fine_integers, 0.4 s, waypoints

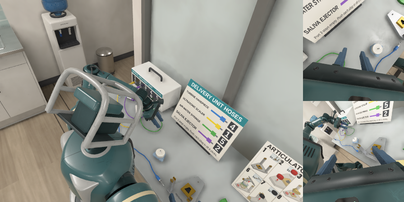R 254 -249 250, 35 84 -41, 76 -51 -41, 110. L 425 205 141, 37 -41 -84, -78 -63 -3, 41. Base. Camera -26 -436 1035, 38 63 -68, 87 -50 3
25379,-24943,25046,-19871,-7499,-9391,11000,42483,20450,14074,25405,-12275,7756,4052,0,0,0

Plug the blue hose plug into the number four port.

25390,-24957,25039,-19866,-7498,-9391,11000,38221,6686,12447,21971,-16597,6415,4140,9,4,-2
